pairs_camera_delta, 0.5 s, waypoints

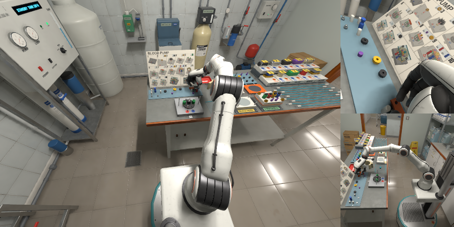R 199 -231 999, 1 64 76, -71 -54 46, 9, tips 25 45 155, 25 89 156, 9 62 105, -14 57 94, -30 55 84. Base. Camera 671, 0 -64 -77

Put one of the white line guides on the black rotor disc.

position x=-6 y=+22 z=+16 rotation rx=+1.0 ry=+0.1 rz=+0.0 grip=-1 thumb thumb_x=+0 thumb_y=+0 thumb_z=+0 index index_x=+0 index_y=+0 index_z=+0 middle middle_x=+0 middle_y=+0 middle_z=+0 ring ring_x=+0 ring_y=+0 ring_z=-1 little little_x=+0 little_y=+0 little_z=+0 | base forward=+0 left=+0 turn_left=+0.0
